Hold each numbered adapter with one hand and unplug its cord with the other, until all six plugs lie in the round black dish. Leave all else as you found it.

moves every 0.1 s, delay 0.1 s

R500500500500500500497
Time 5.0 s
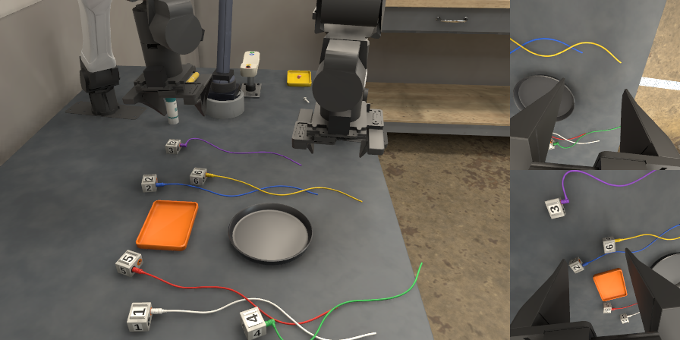C535 R463586419500600502598501481075 L532591393499600501598501479075

R501500498497500500500 L497499501498502502500
R502500495492500500495 L492497502495506505493
R503503491486501501500 L487496504492511508500
R503508488480501502495 L482495506489515511496
R505509485475501503500 L478494507486519514500
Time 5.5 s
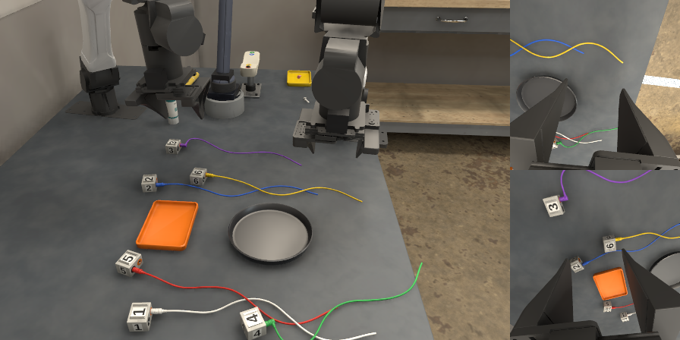C535 R463588419499600498598501481062 L531591394496600499597503475064

R507511481472501502494 L476495507485521515495
R507513476470501502500 L475497506484522516500
R507514473469502502496 L475497505484522516496
R507513471469502502500 L474496503484522517500
R508511471469502502497 L474495503484523517495
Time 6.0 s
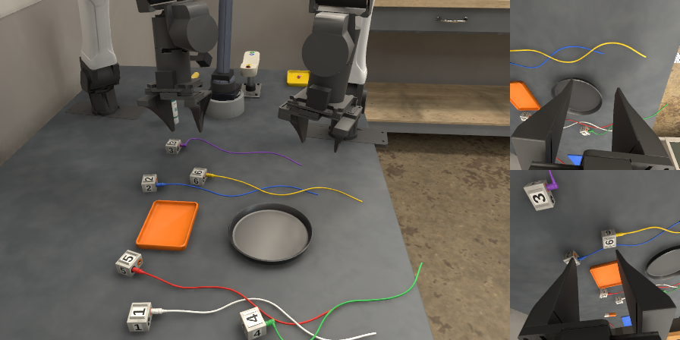C535 R463595417494596474598502483052 L524589398480597486588512454055

R509507472471502501500 L473494503484523517500
R508504474474502500500 L473494504484523517496
R507500477477502499500 L472494505484523517500
R506497480481502498500 L473494505483524517496
R505494484485502498500 L472494506483524517500
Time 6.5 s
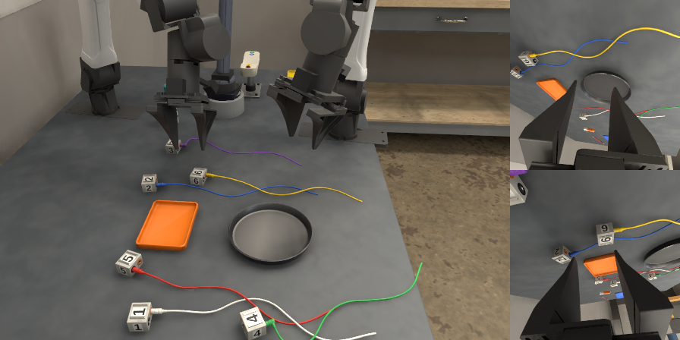C535 R465602411490587451599502483049 L517588401459589478572516433042

L472493507483524517495
L472493507483524517500
L473492508483524517496
L473492508483523517500
L473492509483524517496
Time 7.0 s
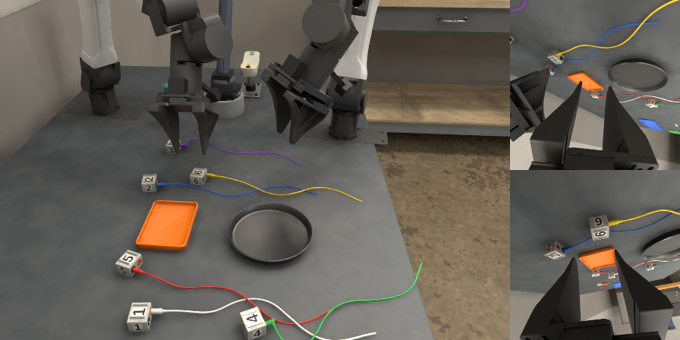C535 R466601408490583444598500482049 L510587404440576477551514415033

L473492509483523517500
L474492509484523516497
L476492508485521515500
L478491507486519514500
L481492506487516512500
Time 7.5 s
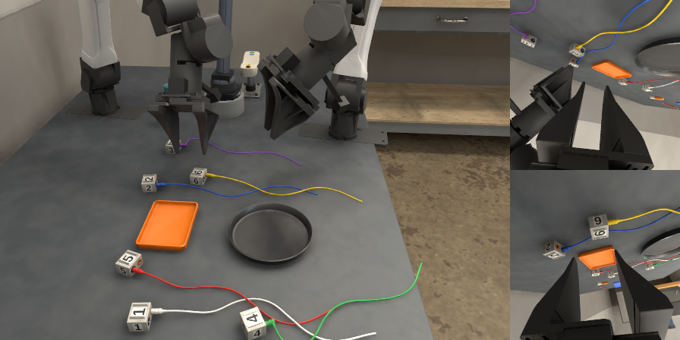C535 R466601408490582444598500482049 L503586408424562481529507404026

L483493506489514510500
L487494505492511508500
L490495503
hold
hold
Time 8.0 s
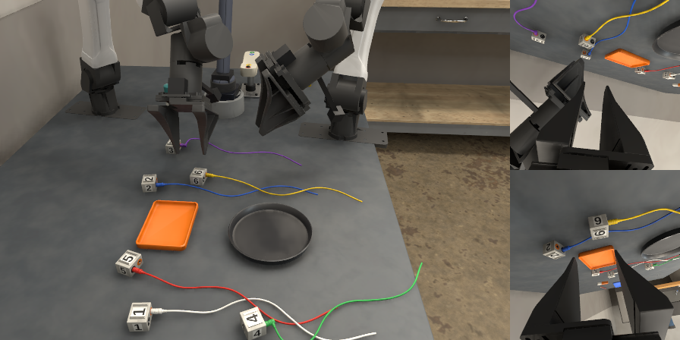C535 R466601408490582444598500482049 L499584409417554486517500402026

R500494499497501499500
R501501498498503502500
R501509496499505505500
R503517493499507508500
R504524490499509509500
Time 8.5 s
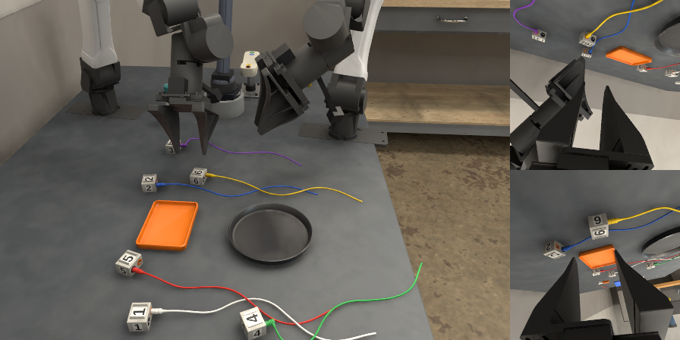C535 R466602408488582444598500480049 L498584409416553486516499401026

R505526487498509508500
R502524486497508505500
R498522488497506504500
R494520490498503503500
R494518491498502502500
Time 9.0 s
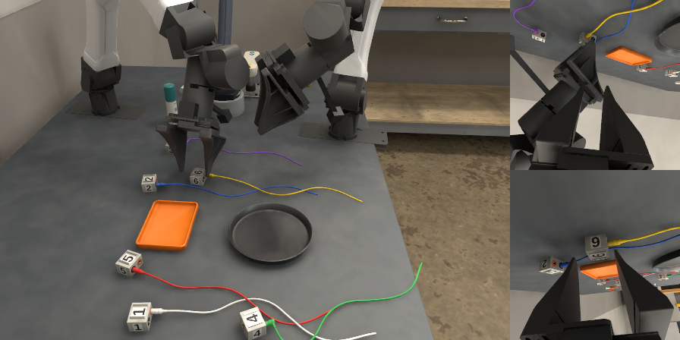C535 R467611405478581445596508473049 L498584409416553486516499401026

R494517493
R493516495
hold
hold
R496509497
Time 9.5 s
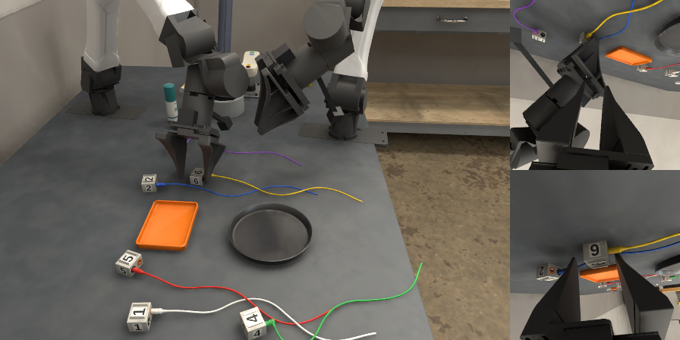C535 R467613403478580444596507472049 L498584409416553486516499401026

R495508498500500503460
R495509498501500503460
R495509498501500503460
R494509498501500503475
hold
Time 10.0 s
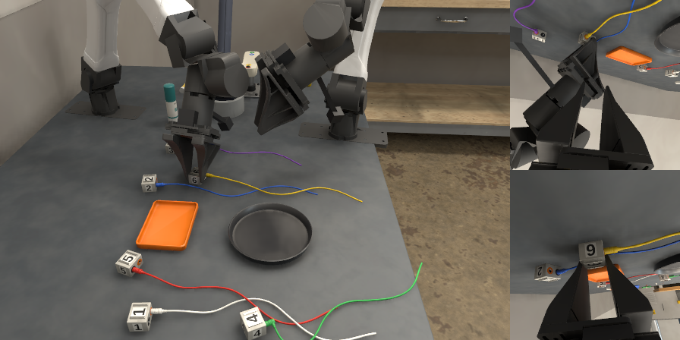C535 R467613403478580444596507472025 L498584409416553486516499401026

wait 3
R495505499
R496487498500500502500
R497468498499499499500
R500460498499495494500
R505457496499491487500
R508460496499486482500
R510469496499483479500
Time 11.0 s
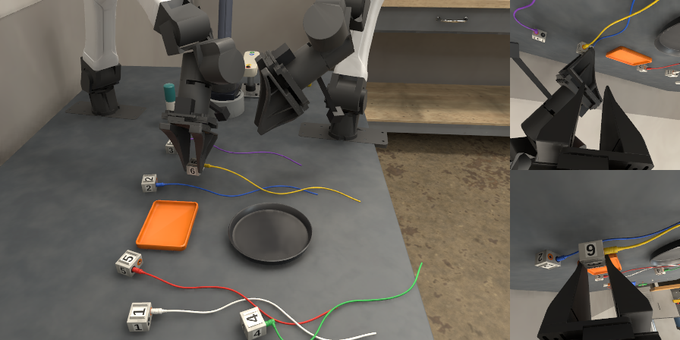C535 R467606403483581444597503475025 L498584409416553486516499401026

R511483498500480480500
R513490498501479480500
R516490497500478478500
R518486496499478477500 L497499502
R519482495497478475500 L491496500499499498500
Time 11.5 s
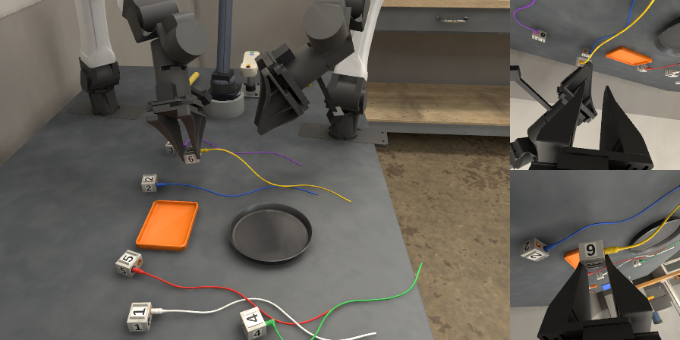C535 R467602402510583445598483492025 L498584409416553486516499401026

R520481495496477475500 L484494498500496495500
R520481496496478476500 L477492499502492491500
R518482497496479477500 L473490497502488489500
R517485498497481480500 L472493493501486489500
R516487499497483482500 L474499491501485490500
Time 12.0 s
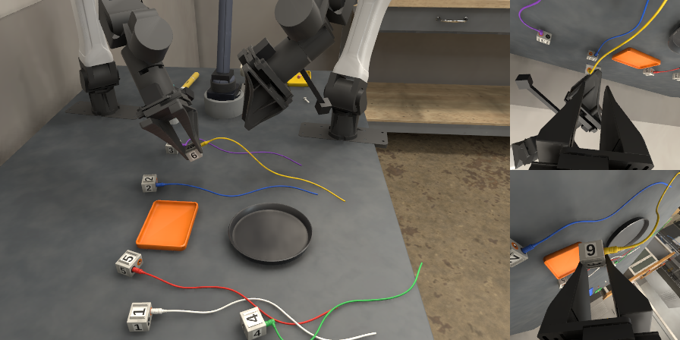C535 R470600401539578451591461510025 L491583412421560488516501401026

R514489500498485485500 L481510490501487491500
R512492501498488488500 L489516489501488493500
L494513490500491496500
hold
hold
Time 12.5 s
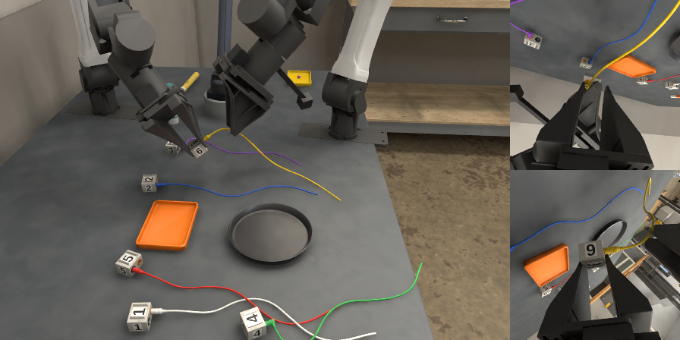C535 R473598400555571456583449521025 L486586411429568482526501403026

R502499501499497497500
L499504498
hold
L498504499
R501500500 L494505501499499500500
L488506503
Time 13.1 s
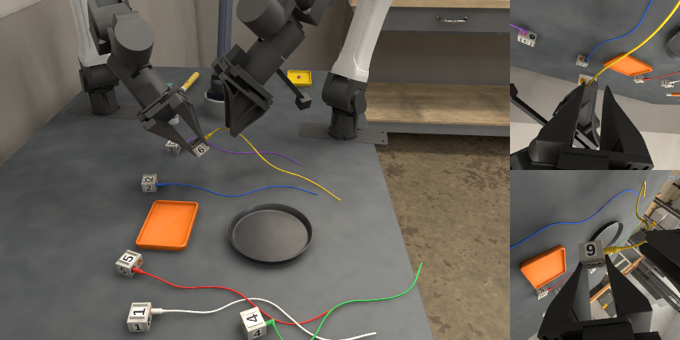C535 R474597401557570457582448523025 L485586410429567479528500404026

L480507505497499501500
L475509504497498501500
L475511502497497501500
L478512498497497501500
L483511494
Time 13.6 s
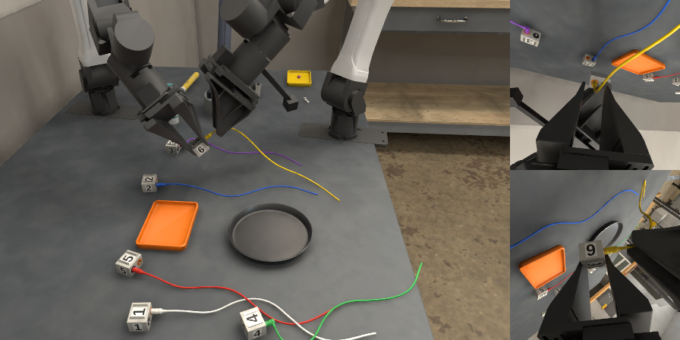C535 R474597401557570457582448523025 L478588413428566479526498403026

L488510493
hold
hold
L497505498
hold
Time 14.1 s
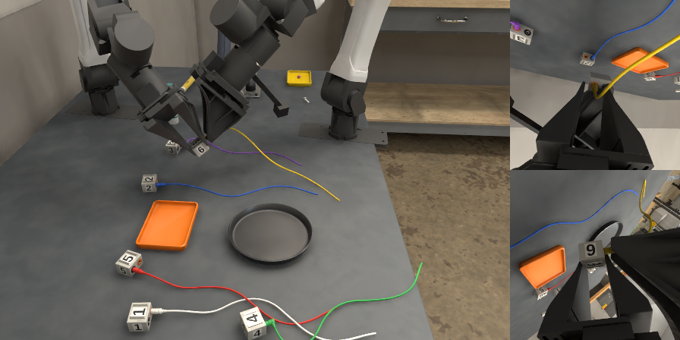C535 R474597401557570457582448523025 L475589411428565476528496404026

L499506500500499500474
hold
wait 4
R500502501500499499500 L501505501
R492512502502501504500 L505502501501499498500
R483522503505503509500 L511498501
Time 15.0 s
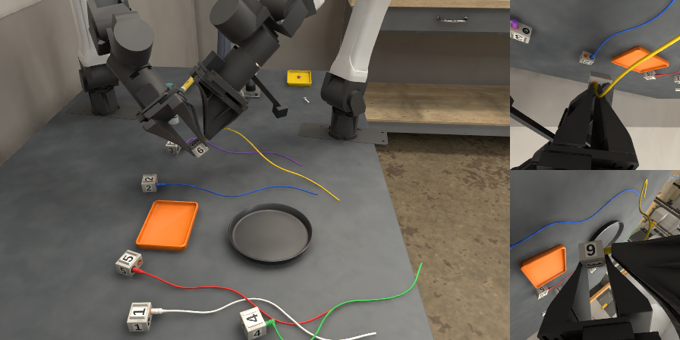C535 R473598401556570456582448523025 L475589411427564476529496404006

R478527504506504511500 L516496502501498497500
R475530505507504513500 L520494504501498496500
R474531506507505514500 L523492505
R474532507507505515500 L525492505
L519494503
R487518506
hold
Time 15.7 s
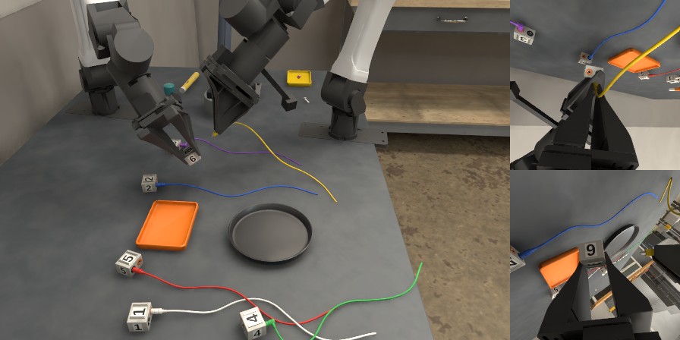C535 R469603401548576457587455518025 L480587412429566474531496405006

hold
L504498501500500499500
R494511504 L503498499
R497509503502503505500 L503498490501500499500
R501506502501506507500 L505498479502500498500
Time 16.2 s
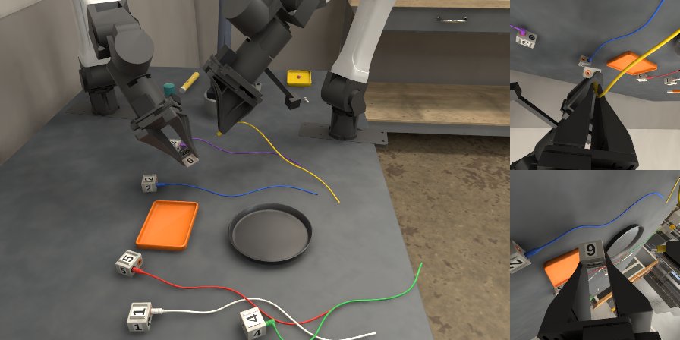C535 R468603401546577457588457518025 L481587412430567475531496405006

R501506502500510511500 L508498464503501496500
R502507502500513515500 L511499454503502495500
R500508500499516517500 L514503448504503495500
R496509498498519520500 L516508447504504494500
R492511499498521521500 L517515447505505494500
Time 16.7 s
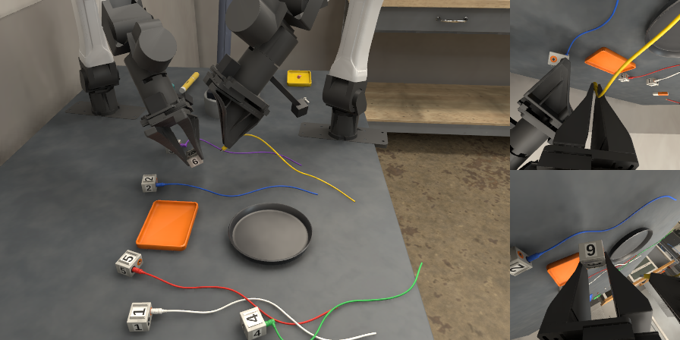C535 R470604402534581452594467511025 L485587396434571474535497406006

R490512500498522522500 L516520449505505494500
R490512501497522523500 L515523454505505494500
R489511501497522523500 L513524459505505495500
R489512502497522522500 L511521465504505496500
R488512501497521521500 L509518470503505497500
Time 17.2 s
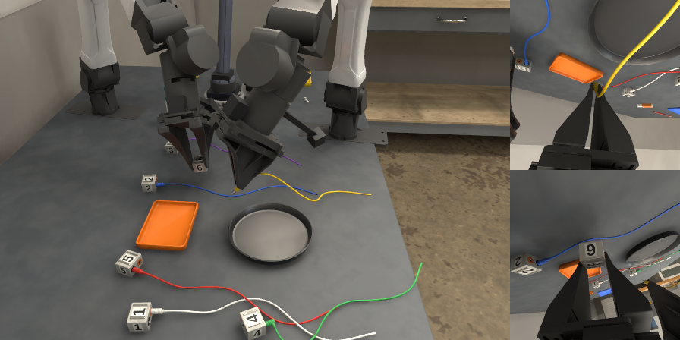C535 R471607403505584446599489492025 L492595376440577478534500406006

R487513502497519519500 L507514476503504498500
R487514502498516517500 L505510482502503498500
R488518502498512512500 L502506489
R490520501
R492517500498506505500 L500502498
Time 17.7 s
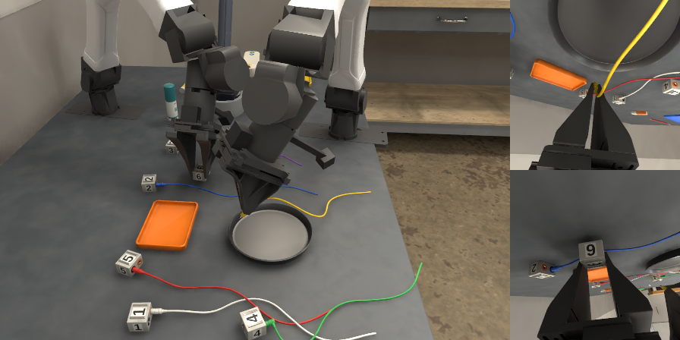C535 R469612404482582445597505476025 L494599368442579481532500405006

R495513499498504503523
hold
hold
hold
R497509501
hold
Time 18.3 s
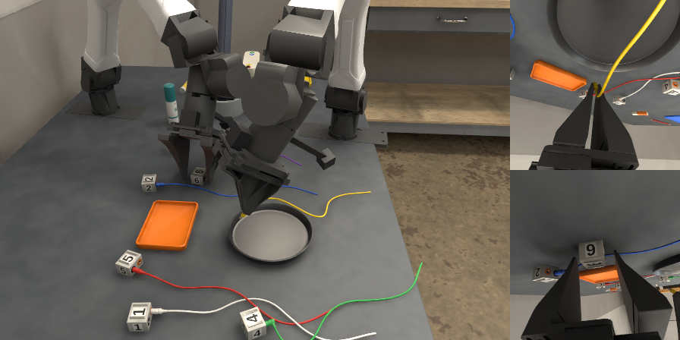C535 R468614403479581445596506472048 L494599368442579481531500405006

R497506501
R499489503499500501500
R500471506498500500500
R491461512499496501500
R482453514500491500500
R472456508499485498500
R462471503499480498500
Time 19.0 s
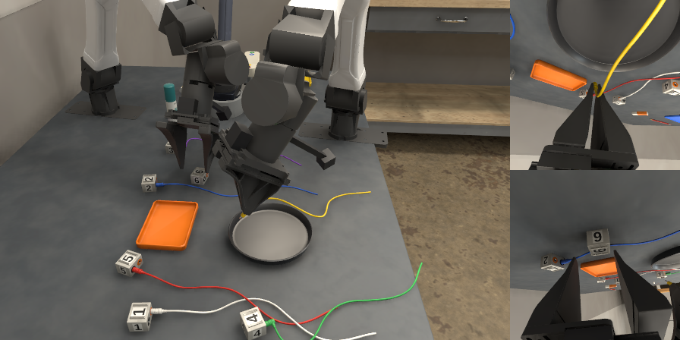C535 R466606406480580444597506475048 L494599368442579481531500405006

R456491500501477500500
R458503495501476501500
R468504493500476501500
R478500492499477499500
R486495492498480498500
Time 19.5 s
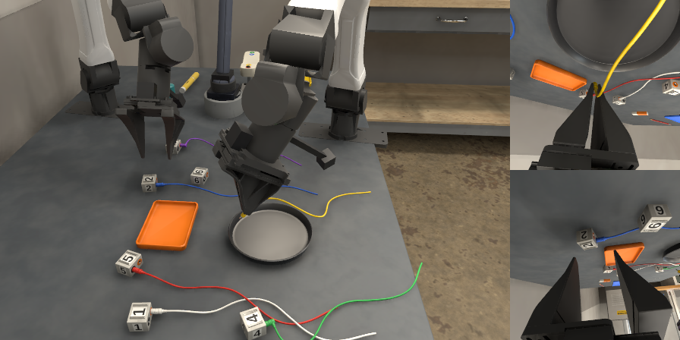C535 R448604407489582444599509494048 L494599368442579481531500405006

R492494493497483497500
R497495495
R500496497
hold
hold
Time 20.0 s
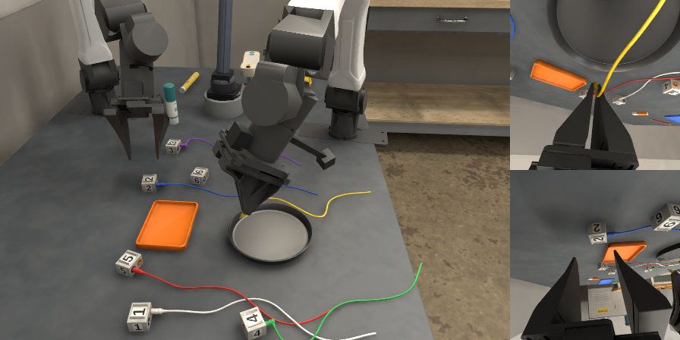C535 R444603405498581442599508509048 L494599368442579481531500405006

R501506500501501498500 L502510498
R500516501503505498500 L504519498
R501525500503506497500 L507526498
R502533499504506497500 L510533499
R501536499 L511535500501501501500
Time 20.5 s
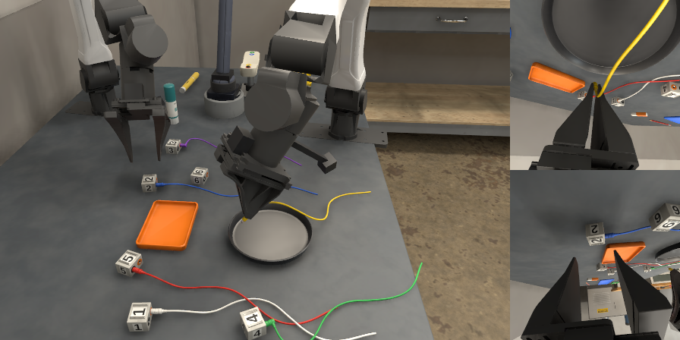C535 R445605405499582442600507507048 L495602367442579481532500405006

R501531496 L510533499
R502523494501501498500 L507528497
R503517493 L504522496
R503512494 L502515496
hold
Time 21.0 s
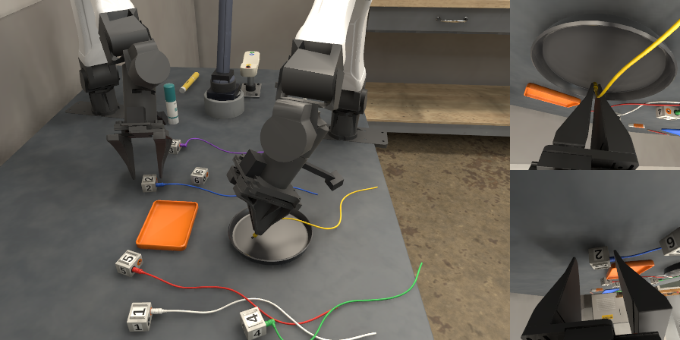C535 R445614404497583445600507505048 L499610368442579482532502405006

hold
hold
R499508501501500499460 L503513499500501499517
R499508501501500500460
R498508502501500500461 L503513500
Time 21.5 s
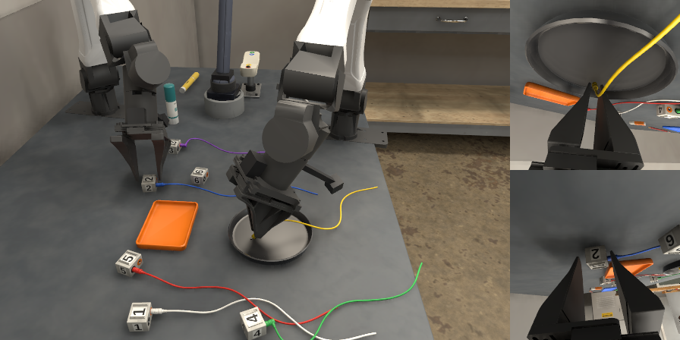C535 R446614403498583444600505505028 L498611367440578481531501405022

hold
hold
hold
L503505500
L505486500500500500500
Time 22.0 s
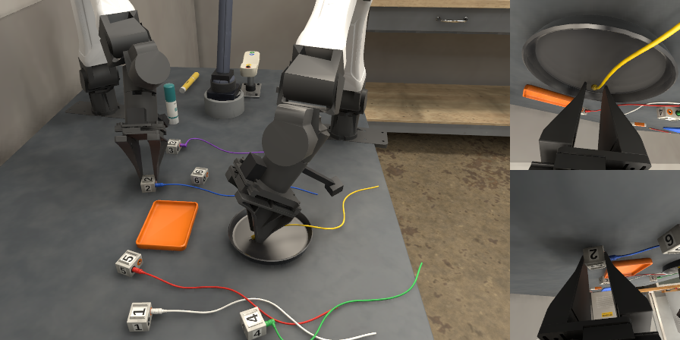C535 R446614403499582443600505505024 L498611367440578482530501405023

R498505502 L507465503500500501503
R498488502501500500500 L505452514501500502500
R499469501501499499500 L498442524500500505500
R502456502501497494500 L485440534497502508500
R507448500500494487500 L474448543496503511500
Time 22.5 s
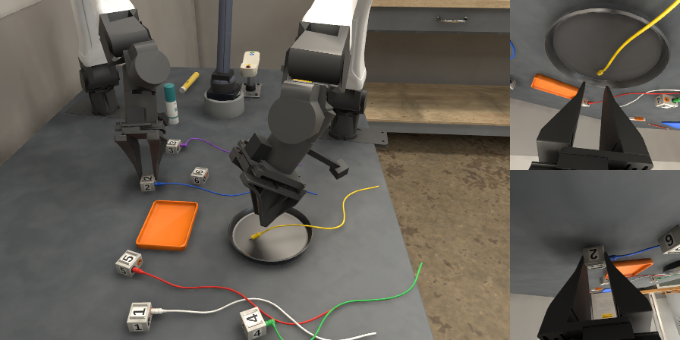C535 R445613404498583445600506505024 L499601370440578481531501405026

R511453500499492480500 L466462551498503511500
R512467503501490477500 L463475557500503511500
R513480506503488477500 L463479555500501511500
R515487508503488477500 L462477551498500512500
R516489508503488478500 L461474549497499513500
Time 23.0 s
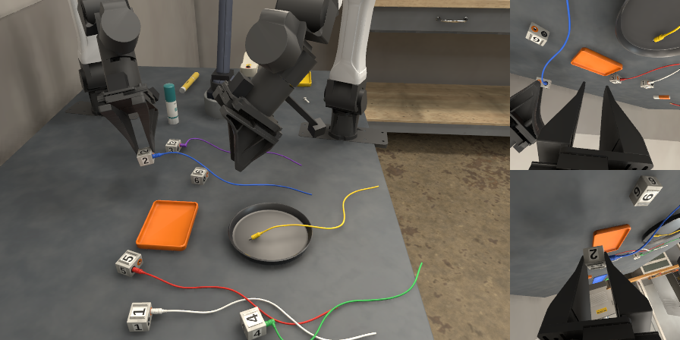C535 R447599402519581444598485511024 L488588389430570482525500403026

R517488507501489480500 L460474546496499514500
R516486503499490482500 L458477541496498514500
R514487502498492485500 L458485534497498513500
R511489501 L460499522
L464511508499496507500
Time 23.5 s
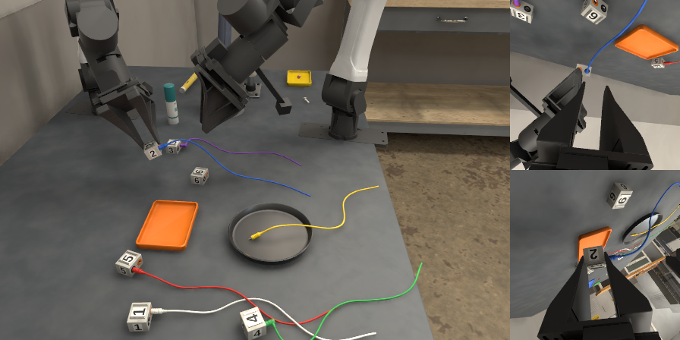C535 R451597404538578450592466518024 L473581408421559485519500402026

L470516498
L476518492500495504500
L484514492
L490506494499497503500
hold
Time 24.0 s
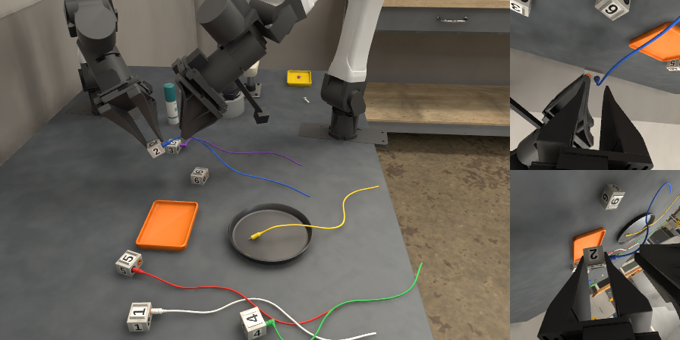C535 R452597405541577451591463520024 L464586409419555482522501402026

hold
L495506499
L493510498499498500500
L489513497498498500500
L486515496497498501500
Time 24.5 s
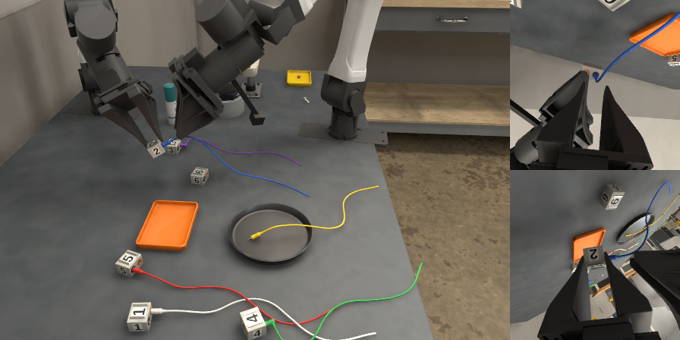C535 R452597405541577451591463520024 L462585408417553481523500403026

L483511494497498502500
L481505492497498503500
L482502492
L485500493
hold
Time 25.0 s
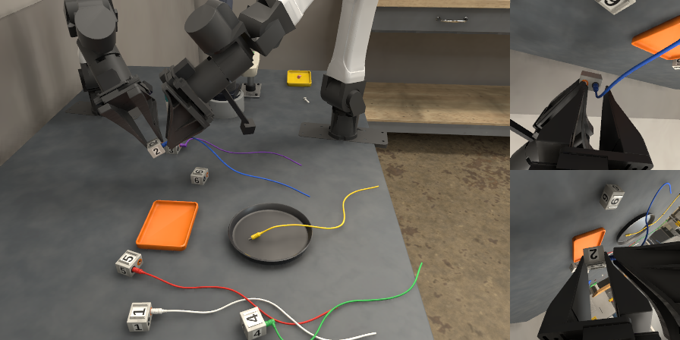C535 R452597405541577451591463520024 L458590407418553479523498403026

L489494495
hold
hold
L492493497499499503475
hold
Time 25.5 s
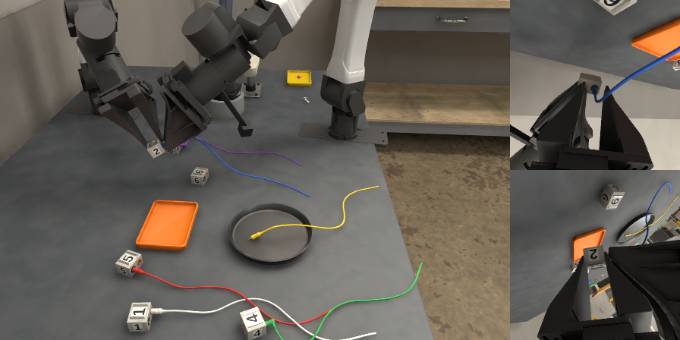C535 R452597405541577451591463520024 L457590406418552478524498403021

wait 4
R500496500498499499500 L494495497499500502500
R491505502501501503500 L502499499500499500500
R481515505505504508500 L511504501501499497500
R476519507506506511500 L517505502501498496500
R473522508507507513500 L522505504502498495500
R472523509507507514500 L527505505502498494500
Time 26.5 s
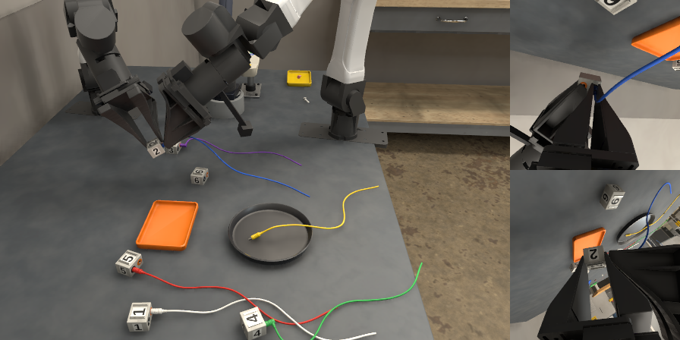C535 R452597405541577451591464519024 L457590406418552478525498403006

R472523509507507514500 L529505505
R477521509 L525505503
R485515507505503508500
hold
hold
